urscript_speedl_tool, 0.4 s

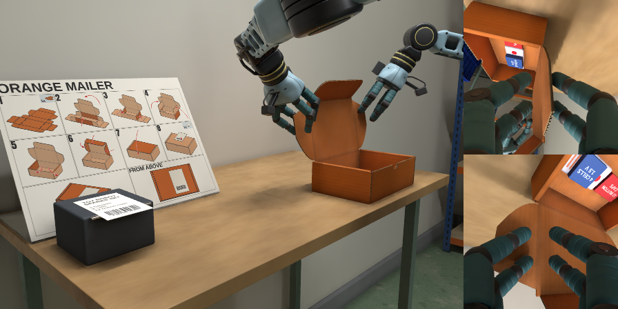R 357 107 1096, -53 85 4, -22 -9 -97, 18, tips 19 -17 131, 19 17 131, -19 17 131, -19 -17 131. L 158 113 936, 50 76 41, -77 17 62, 18, tips 19 17 131, 19 -17 131, -19 -17 131, -19 17 131. Base. Camera 1057, 0 19 98, 100 1 0

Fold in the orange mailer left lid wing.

speedl(in_tool([0.001, 0.000, 0.000, 0.00, 0.00, 0.00]), a=5) # right
rq_move(237) # right
set_thumb([0.000, 0.010, 0.000]) # right
set_index([0.000, -0.013, 0.000]) # right
set_middle([0.000, -0.012, 0.000]) # right
set_ring([0.000, 0.010, -0.001]) # right
speedl(in_tool([0.000, 0.000, 0.000, 0.00, 0.00, 0.00]), a=5) # left
rq_move(241) # left
set_thumb([0.000, -0.016, 0.001]) # left
set_index([0.000, 0.013, -0.002]) # left
set_middle([0.000, 0.013, -0.001]) # left
set_ring([0.000, -0.013, 0.001]) # left
set_base([0.000, 0.000, 0.000])
